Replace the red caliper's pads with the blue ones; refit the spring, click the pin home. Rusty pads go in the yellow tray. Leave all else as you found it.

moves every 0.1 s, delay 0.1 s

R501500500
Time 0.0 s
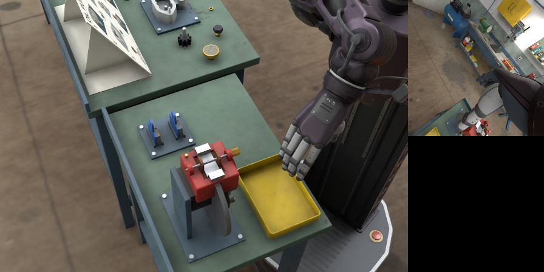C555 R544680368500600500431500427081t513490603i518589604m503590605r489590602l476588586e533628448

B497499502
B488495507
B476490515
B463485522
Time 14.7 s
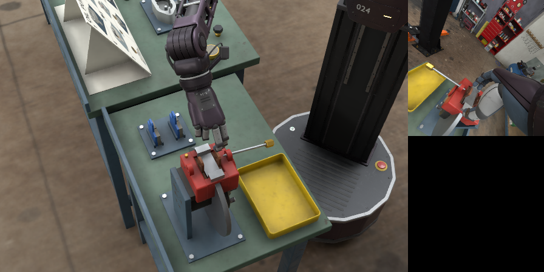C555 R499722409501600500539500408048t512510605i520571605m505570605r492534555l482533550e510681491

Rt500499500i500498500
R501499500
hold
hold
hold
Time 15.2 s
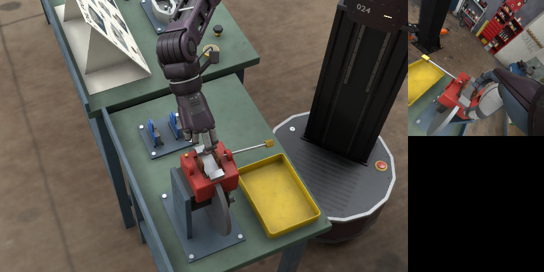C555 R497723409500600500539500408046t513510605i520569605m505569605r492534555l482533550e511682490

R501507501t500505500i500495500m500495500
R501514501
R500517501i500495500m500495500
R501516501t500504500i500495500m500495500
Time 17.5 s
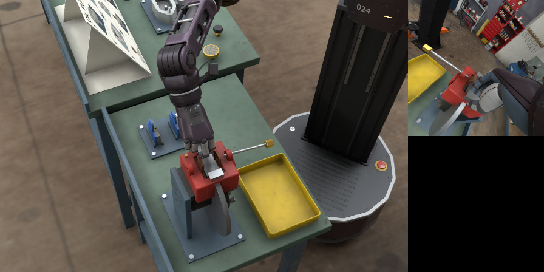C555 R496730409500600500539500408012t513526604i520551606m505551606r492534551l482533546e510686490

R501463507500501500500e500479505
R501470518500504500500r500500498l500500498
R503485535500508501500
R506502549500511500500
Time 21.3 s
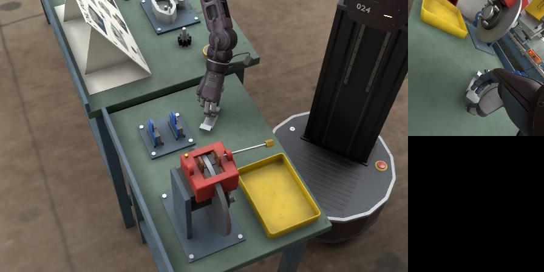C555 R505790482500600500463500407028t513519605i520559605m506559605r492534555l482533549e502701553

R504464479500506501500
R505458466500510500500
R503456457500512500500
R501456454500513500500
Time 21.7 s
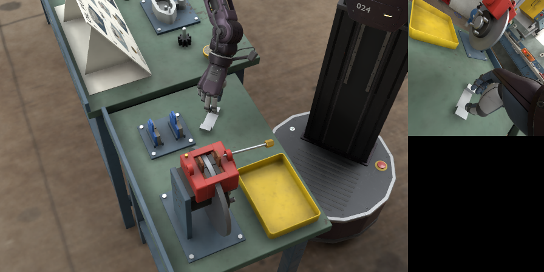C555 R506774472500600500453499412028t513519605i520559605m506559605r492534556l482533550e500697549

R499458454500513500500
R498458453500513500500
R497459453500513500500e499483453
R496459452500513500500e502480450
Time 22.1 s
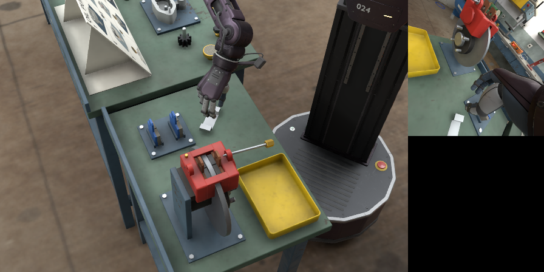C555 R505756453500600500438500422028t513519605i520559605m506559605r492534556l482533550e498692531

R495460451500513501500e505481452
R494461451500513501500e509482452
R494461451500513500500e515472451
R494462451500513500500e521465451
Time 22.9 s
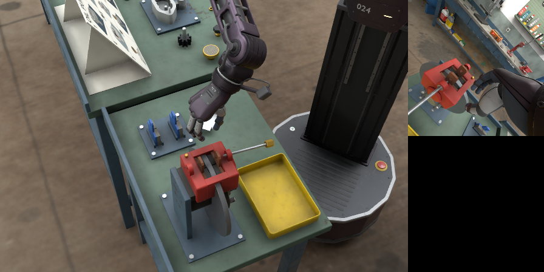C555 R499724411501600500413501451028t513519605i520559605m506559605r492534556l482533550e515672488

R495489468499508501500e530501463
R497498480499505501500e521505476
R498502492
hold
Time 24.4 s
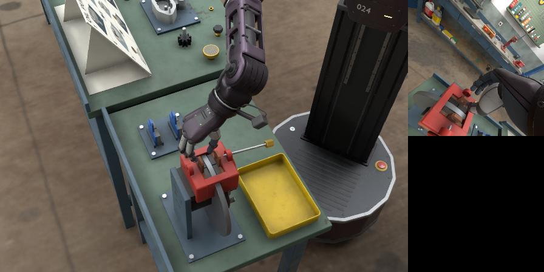C555 R496724398500600500408500460019t513523605i520554606m506555606r492534556l482533550e524675476

R501514500500501500500t500504500i500494500m500494500
R502510500t500504500i500494500m500494500
Rt500505500i499494500m500494500
Rt500505500i499494500m500494500
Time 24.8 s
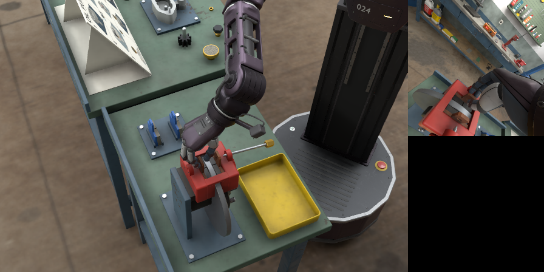C555 R496730398500600500408500461008t513527605i520548606m506548606r492534556l482533550e524678476

R501499501t500505500i500494500m500494500
Rm500498499
Rt500506498i499496498m499497498r500500499
Rt501512495i498494497m499495496r500500497l500501498
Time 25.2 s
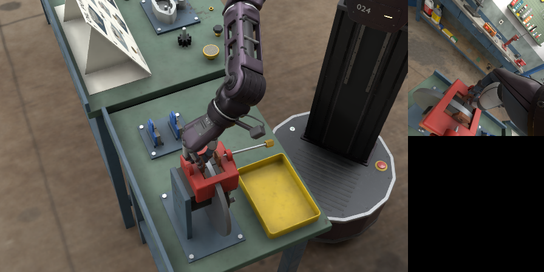C555 R496730398500600500408500461002t513529605i521544606m506545606r492534556l482533550e524678476

Rt501517493i497493497m499493496l501500498
hold
R502497501r500500498l501500498
R502487501r500500498
R502475501r500500498l500500498
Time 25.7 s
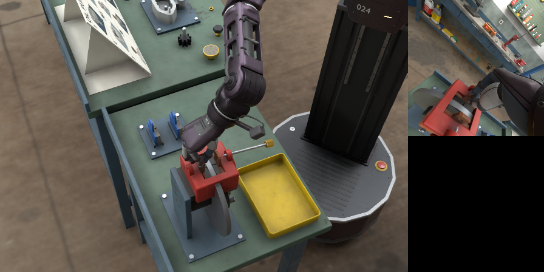C555 R496730398500600500408500461000t513530604i519543606m505544605r492534553l483533548e524678476

R502464501
R504458500t502515494i499494497r500500498l500500498
R511457498500500501500e512479498
R522459495499500502500e518474496
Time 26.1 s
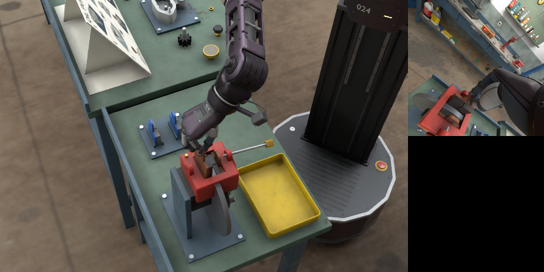C555 R496715398500600500408500461000t512530604i519542605m505544605r492534550l482533545e527670476

R540470490499500503500i499495497r500501498l500501499e523477492
R555483487499500503500e525484489
R561501486499500503500e524492487
R560517488499500503500e523499486
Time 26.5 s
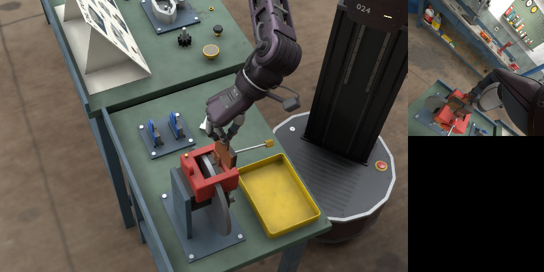C555 R514705393496600498408496461000t512530604i519541605m505544605r492534548l482534544e536663472

R553533491499500503500t503516494i499496498r500501499l500501499e519507486
R545544495499500503500e515513487
R535553500498500503500e509519487
R526557503498500503500e507522488
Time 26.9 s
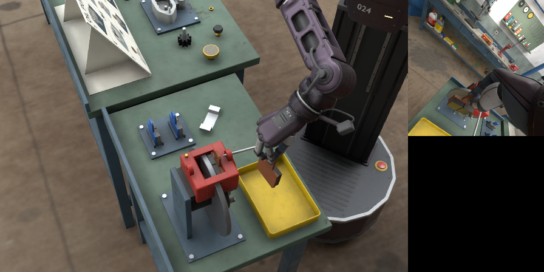C555 R532717390492600497408491461000t512530604i519541605m505544605r492535548l482535543e542665467

R518560505499500503500e506526489
R513561507499500503500e506529489
R508557507499500502500e501534492
R504552508499500502500
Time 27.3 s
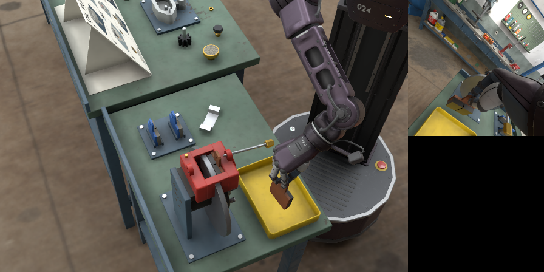C555 R540743391487599495409486461000t512530604i519541605m505544605r492535547l482535543e545676462

R501546508499500502500
R500543507499500502500
R501536504
R502531503
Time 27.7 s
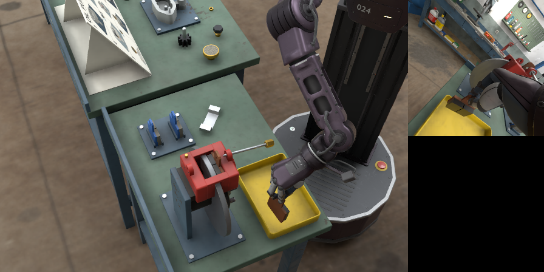C555 R541766394484599494409483462000t512530604i519541605m505544605r492535547l482535543e545693460

R506522503e498528502
R510515504e496525504
R512511506e499518502
R515510507e502512501
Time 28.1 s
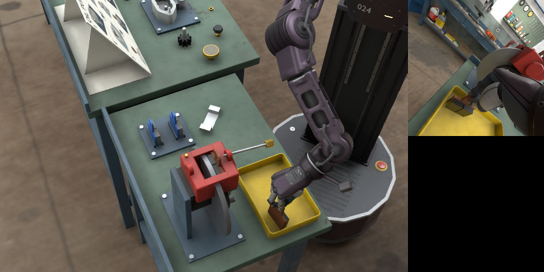C555 R543774395484599494409483462000t512530604i519542605m505544605r492535547l482535543e545702460

R516513507500500500500t504516495i499496498r499501499e503515501
R514515506e504516500
R509513503t505517494m500496499
hold
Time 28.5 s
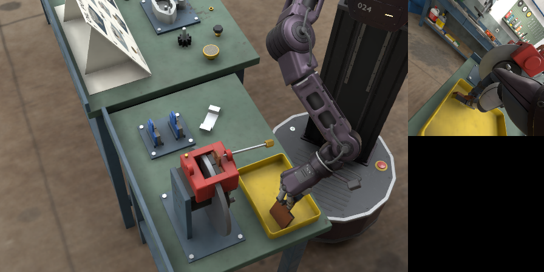C555 R549777398483598493409482462001t511528605i519540605m505543604r491536547l482535543e546706461

Ri500499499
hold
R501507499t504514496m499497499
R503509500t501505499i500499500m500499500
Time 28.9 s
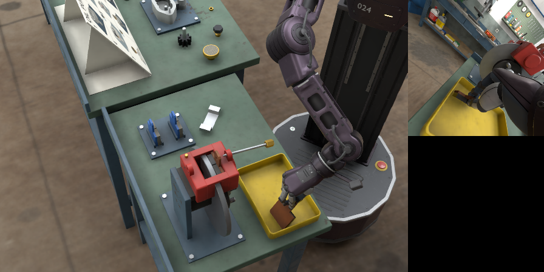C555 R549777398483598492409482462001t512528605i519541605m506543605r491536547l482535543e546706461

R505511501t500499500i500501500m500501500
R505512501t500497500i500503501m500503500
R505510502t501497500i499505501m500505500
R505504504t502489499i499524500m500519500r500499503l501498502e503496498
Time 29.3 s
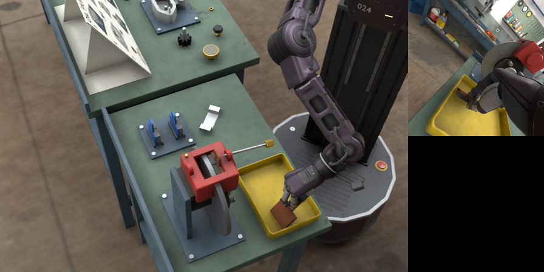C555 R551780399484598493409482462011t510520606i519542606m506545605r491536547l482535543e547708461

R504497508t503489498i500526498m500518500l500498505e500485498
R492488520501500499500i500521496m500513500r500498506l500499504e483475503
R478481534501500498500t502494498i501508498r500500504l500500502e466467511
R464478542501500497500i501499501r500500502l501500501e454466521
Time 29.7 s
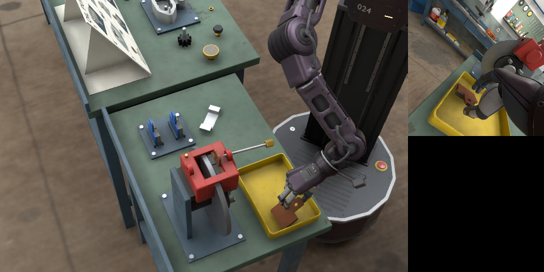C555 R551779402484599493409483462041t513510604i519565604m506562605r491535550l482533547e545703460

R456478542502500497500t500505500i501496501r500500502l501500501
R451479541502500497500t499507501i500497501e457464532
R448481539502500498500i500498500l500500501e461466536
R448482537502501498500t499504501r500500502l500500501
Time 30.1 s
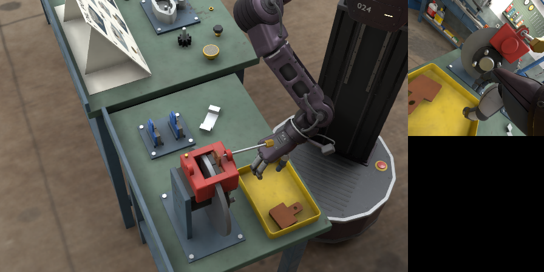C555 R531769421489599494409487461038t513513604i520563605m506563605r491534554l482533548e522685476

R446484535502501497500l500500501
R444485533502500497500l500500501
R445487532501500497500e465502561
R445488531501500498500r500499500l500500501e468512566
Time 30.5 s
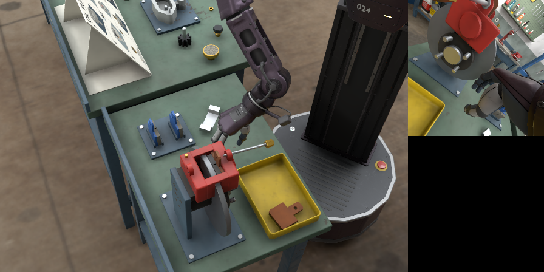C555 R508763436493600497408492461035t513516605i520563605m506563605r491534555l482533549e506681498

R442490530501500498500e475519564
R441491529501500498500l501500501e483520558
R442493528501500498500e490516548
R444498527502500498500e495512536
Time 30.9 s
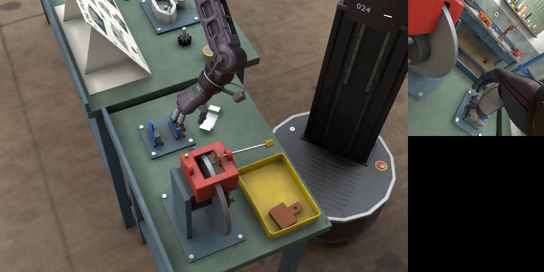C555 R483759449497600498408497461035t513516605i520563605m506563605r491533555l482533550e499688523

R448503524
R462509517501500499500
R479513510
R493510504500500500500
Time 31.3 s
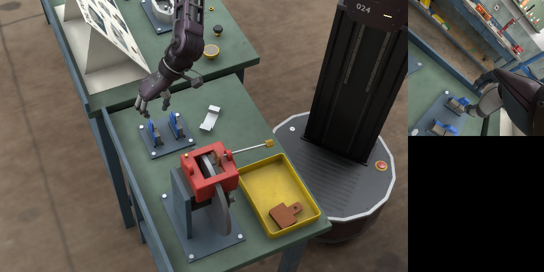C555 R464761458500600500408500461035t513516605i520563605m506563605r491533555l482533550e498691529

R499504501
hold
hold
hold
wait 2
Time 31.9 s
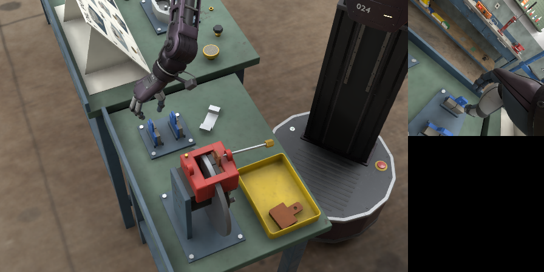C555 R463763458500600500408500461035t513516605i520563605m506563605r491533555l482533550e498692529

R502499499
hold
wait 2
R501507499t500506500i500496500m500495500
R501514499
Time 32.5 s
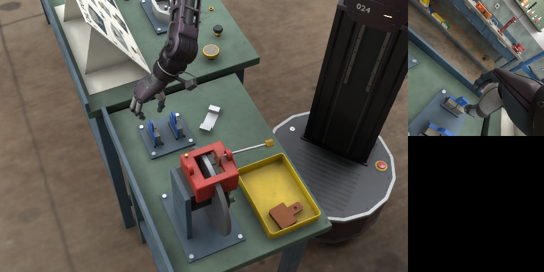C555 R463764458500600500408500461035t513516605i520563605m506563605r491533555l482533550e498692528

R501517499i500496500
R500516499t500505500i500496500m500495500
R501514500t500505500i500496500m500495500
R501510500500500500500i500496500m500495500
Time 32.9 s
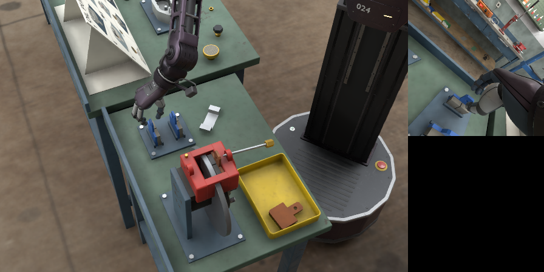C555 R463771457500600500408500461022t513522605i520557605m506557605r491533555l482533550e498696525

R501505500t500505500i500496500m500495500
Rt500505500i500496500m500495500
Rt500505500i500496500m500495500
Rt500505500i500496500m500495500
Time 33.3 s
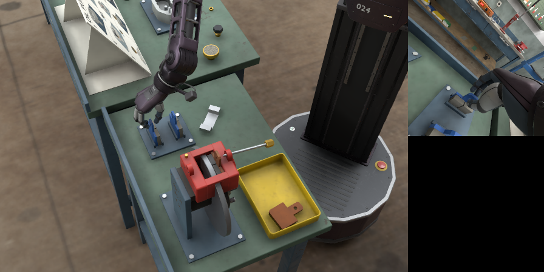C555 R463773457500600500408500461011t513528605i520553605m506550605r491533555l482533550e499696525

Rt500505500i500496500m500495500
Rt500505500i500496500m500495500
Rt500503500i500495500m499500500
Rt500500499i500495500
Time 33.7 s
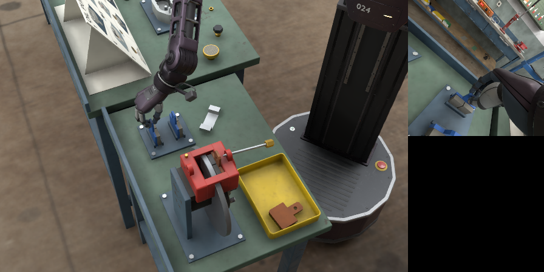C555 R463773457500600500408500461003t513532605i520548605m506547606r491533555l482533550e499696525

Rt500504499i500499500m499497499
Rt500510497i499498499m500494498l500500499
Rt501516495i499496498m500492497r500500498l500500498
Rt502518493i498493497m500491496
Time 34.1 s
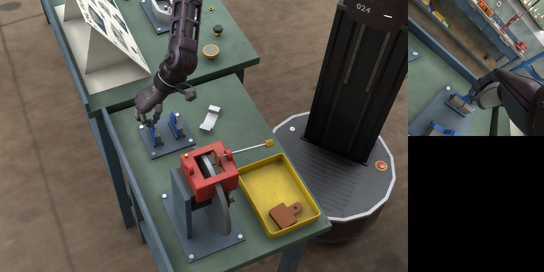C555 R463773457500600500408500461001t513533605i520547606m505546606r491533555l482533550e499696525

R502497500r500500497l501500498
R503487499l501500498
R505473497m498490495r500500498
R514459492501500500500r500500498l500500498
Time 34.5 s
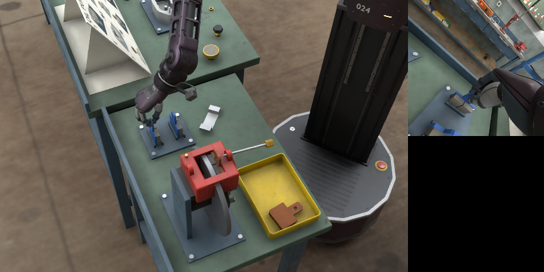C555 R463770457500600500408500461000t513534605i519547605m506546606r492533552l482533547e498694526

R523448486e501476500
R528444480502500501500m500491496r500500498l500500498
R528443476502500501500
R527444471502500501500i499492497m500492496r500501498l500501498
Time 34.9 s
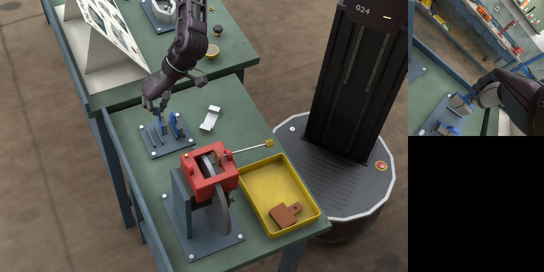C555 R472749451499600502408500461000t513534605i519547605m505545606r492533550l482533545e499685524

R525447467502500501500e508473471
R525448463502500501500e514464462
R525451460502500500500e520461459
R524454457502500500500t500516494r500501499l500501499e527462456
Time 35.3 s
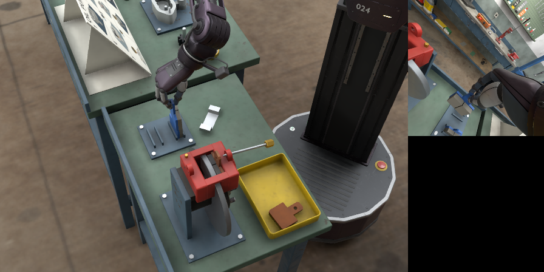C555 R482728436498600505408500461000t513534605i520547605m504545606r492534549l482534544e505671509

R523457454502500501500e531470453
R522463451502500502500e535480450
R522470448e540490446
R521481446501500501500r500501499e544504444
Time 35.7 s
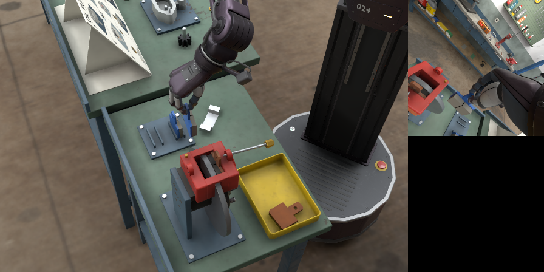C555 R490713419497600508408500461000t513534605i520547605m504545606r492535548l482535543e515663493

R520493449501500501500e546519444
R515507465
R509516482500500501500
R503512495
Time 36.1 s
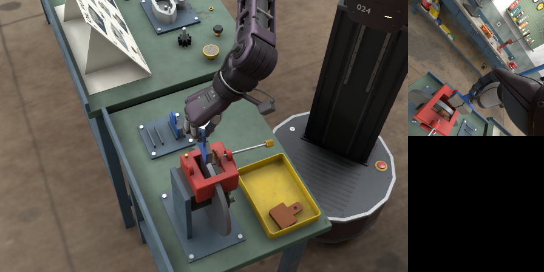C555 R498710398497599510408501461000t513534605i520547605m504545606r492536547l482535543e533669471

R501504500
hold
hold
hold
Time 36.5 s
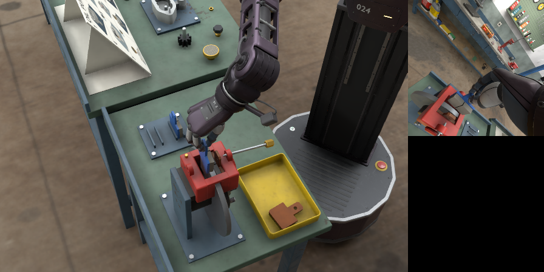C555 R498713397496599510408500461000t513534605i520547605m504545606r492536547l482535543e534670470

hold
R501499501
R501499502
hold
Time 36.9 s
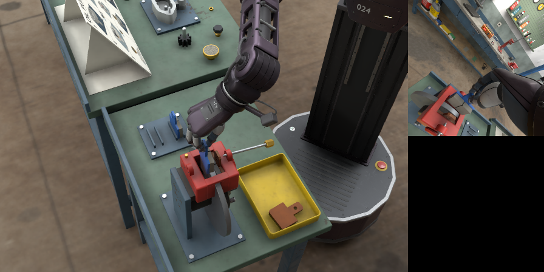C555 R498713397496599510408500461000t513534605i520547605m504545606r492536547l482535543e533670470

hold
hold
R500500500502495501500
R500503499503490501500
